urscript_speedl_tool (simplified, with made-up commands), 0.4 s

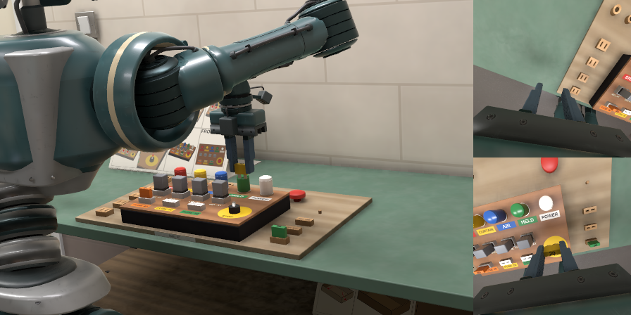R -24 391 1392, 0 100 -1, 84 0 -55, 29. L -429 367 1621, 0 100 0, 92 0 -40, 38. Base. Camera 530, -2 26 97, 100 9 0

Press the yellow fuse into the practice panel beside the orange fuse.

right: speedl(in_tool([-0.067, -0.204, 0.036, 0.00, 0.02, 0.00]), a=5)
right: rq_move(203)
left: speedl(in_tool([0.000, 0.000, 0.000, 0.00, 0.00, 0.00]), a=5)
left: rq_move(167)
set_base([0.000, 0.000, 0.000])
